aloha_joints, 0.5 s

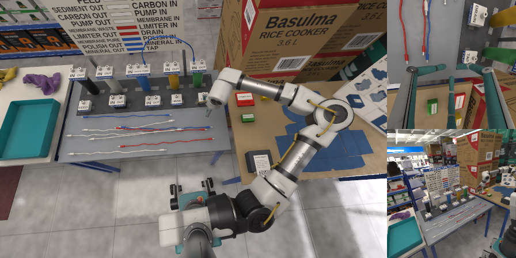R joints 133 47 -120 108 -86 70 -94, 585 -174 927, 33 -1 -95, 83 -48 29, 32, tips 0 -22 199, 19 11 200, -19 12 200. Torso joints 239. Base. Camera 159 -17 1735, 35 -5 -93, -16 -99 0
[2.322, 0.828, -2.100, 1.892, -1.499, 1.215, -1.638, 0.18, 0.000, -0.022, 0.199, 0.019, 0.011, 0.200, -0.019, 0.012, 0.200, 0.239, 0.000, 0.000, 0.000]

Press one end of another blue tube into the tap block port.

[2.190, 0.867, -2.127, 1.837, -1.387, 1.276, -2.089, 0.18, 0.000, -0.022, 0.199, 0.019, 0.011, 0.199, -0.019, 0.011, 0.200, 0.239, 0.000, 0.000, 0.000]
